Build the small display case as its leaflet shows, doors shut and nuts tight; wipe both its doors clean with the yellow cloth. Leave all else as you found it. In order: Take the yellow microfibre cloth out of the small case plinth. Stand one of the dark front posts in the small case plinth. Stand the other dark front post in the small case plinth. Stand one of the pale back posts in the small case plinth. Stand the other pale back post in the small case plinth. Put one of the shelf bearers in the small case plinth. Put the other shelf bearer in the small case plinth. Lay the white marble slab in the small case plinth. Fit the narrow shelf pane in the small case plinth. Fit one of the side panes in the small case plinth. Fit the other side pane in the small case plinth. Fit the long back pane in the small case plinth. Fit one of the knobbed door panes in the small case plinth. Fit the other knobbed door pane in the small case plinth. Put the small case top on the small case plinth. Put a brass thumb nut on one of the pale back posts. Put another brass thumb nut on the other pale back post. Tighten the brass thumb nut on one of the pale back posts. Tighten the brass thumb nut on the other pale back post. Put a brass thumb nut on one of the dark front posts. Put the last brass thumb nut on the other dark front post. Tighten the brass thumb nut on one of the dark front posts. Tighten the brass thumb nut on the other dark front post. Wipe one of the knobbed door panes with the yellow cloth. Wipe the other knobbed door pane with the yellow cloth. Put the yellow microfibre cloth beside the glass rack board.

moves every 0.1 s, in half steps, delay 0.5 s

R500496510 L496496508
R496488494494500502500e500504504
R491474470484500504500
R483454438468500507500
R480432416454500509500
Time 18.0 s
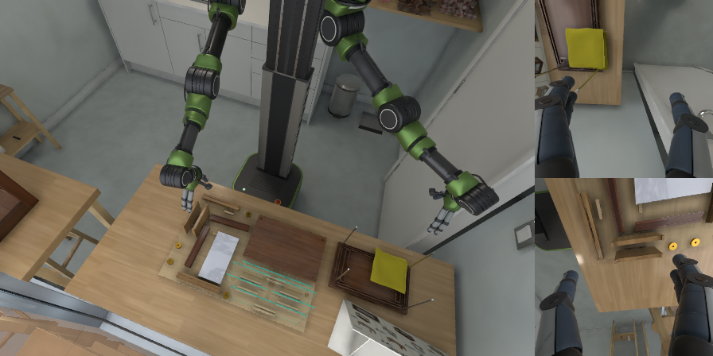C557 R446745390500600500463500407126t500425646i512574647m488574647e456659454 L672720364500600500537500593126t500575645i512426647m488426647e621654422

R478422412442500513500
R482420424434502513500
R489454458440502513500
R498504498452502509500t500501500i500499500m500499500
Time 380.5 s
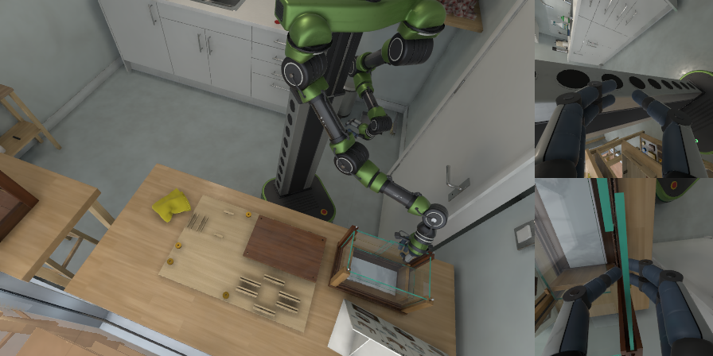C557 R655762341503600509533490594006t500488644i512511646m488510646e595703411 L631769516452550572546584471022t500520645i512482646m488481647e632708564

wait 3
R496484500 L510504480496504494500t500509500i500491500m500492499
R496470500 L523510456492506490500t500517500i500483500m500483499
R496448500 L540516425488510484500t500524500i500476500m500476500
R496434500500498500500 L546518399484510480500t500524500i500475500m500475500
R496422500 L545516375480508478500m500483500
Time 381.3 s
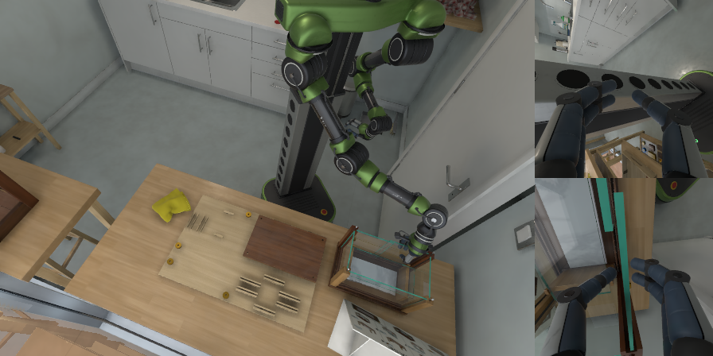C557 R655762341503600509533490594019t500481645i512517647m488518647e595703411 L631769516452550572546584471022t500520645i512482646m488481647e632708564

R496418500t500496500i500504500m500504500 L537512357478504480500
R494418496500502500500t500487500i500513500m500512500 L525504344476498482500
R490424490500504498500t500480500i500521500m500520500 L515498340474494485500
R481436472500510494500t500479500i500521500m500521500 L505492346474490487500
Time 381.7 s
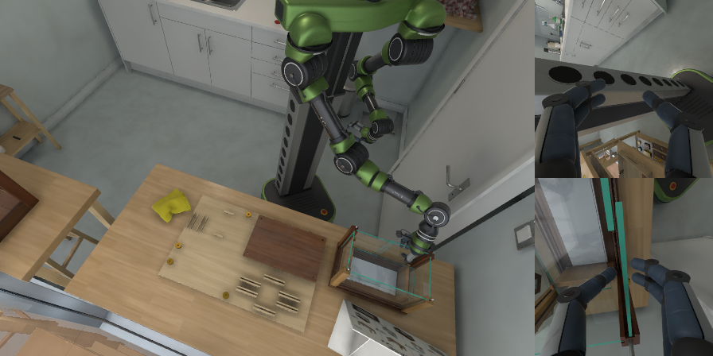C557 R655757341503600509533491594019t500481645i512518647m488518647e595703411 L635771509457556571549580466060t500539646i512463647m488462647e634712560

R469450453498514488500 L499488358476490489500
R461460439496518486500 L495488380480490494500
R455464435496520484500 L494488404484490496500
R453464433496522484500 L495490440
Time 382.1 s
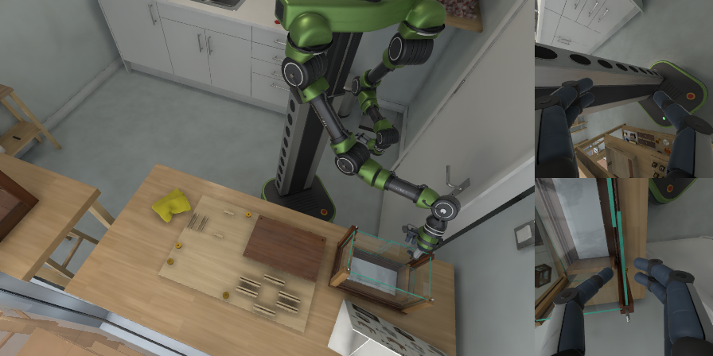C557 R654744340504600509533491594034t500473646i512525647m488525647e595702410 L642774485465568564557570457084t500551646i512450646m488450647e640723545

R449464431494524482500 L497494470494496498500
R445464429494526480500
R440464427494530478500
R434462423495532474500
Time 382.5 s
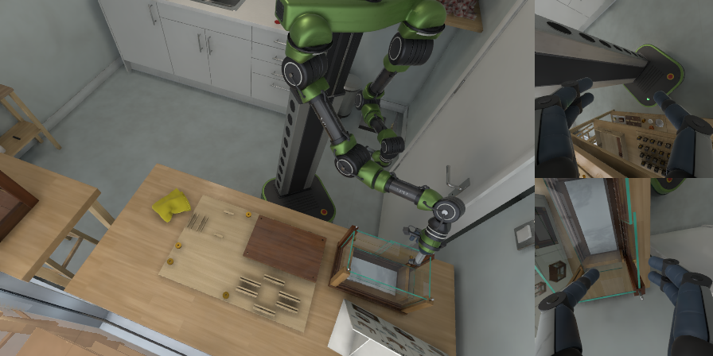C557 R650736333510599507539489591069t500456646i512542647m488542647e594700407 L643772463466577554563561452085t500552646i512450646m488450647e644731528

R430462421497536470500
R424468422499542462500
R423474428503550456500
R429486443509554450500
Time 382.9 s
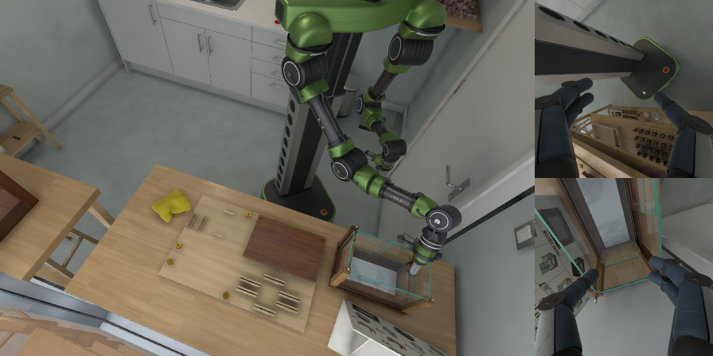C557 R643730321521598503550487586069t500456645i512542647m488543647e590699401 L642772457466579550565559452085t500552646i512450646m488450647e644733522

R437492459513556448500
R449498473515558448500
R456502483519558450500
R462506489521558452500
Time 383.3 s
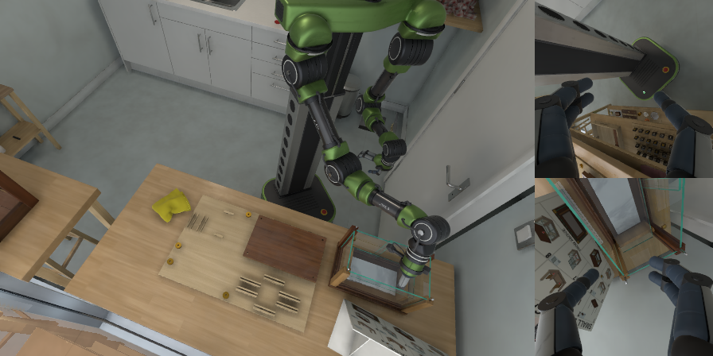C557 R632725308538593495564478574069t500456645i512542647m488543647e582697395 L642772457466579550565559452085t500552646i512450646m488450647e644733522

R464506493523558452500
R468508497527560455500
R468506499527560455500
R468506503529560457500
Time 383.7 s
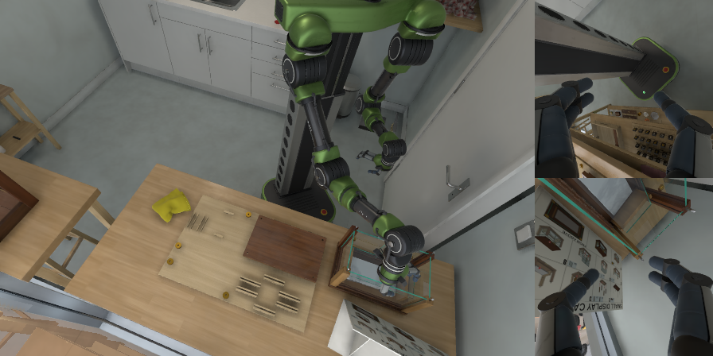C557 R623724300559579486574453549070t500456645i512542647m488543647e572700392 L642772457466579550565559452085t500552646i512450646m488450647e644733522

R468506505531560459500
R468506507533560461500
R468506507535560463500
R466504507537560463500
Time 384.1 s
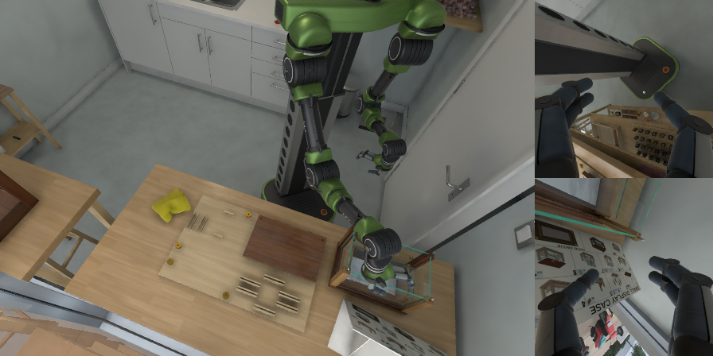C557 R618725298572565474569430516070t500456645i512542647m488543647e565705393 L642772457466579550565559452085t500552646i512450646m488450647e644733522

R464506509537558463500
R464504511539558465500
R462504513541558467500
R462500515543558467500
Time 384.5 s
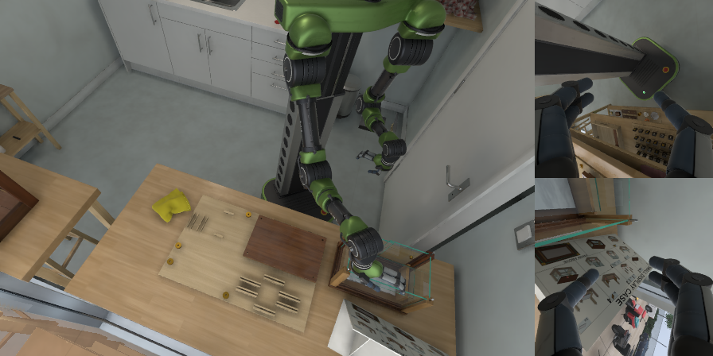C557 R613725298574554459551416482070t500456645i512542647m488543647e560709396 L642772457466579550565559452085t500552646i512450646m488450647e644733522

R462502517543558469500
R460500519545558469500
R460500521545556471500
R457498525549556471500
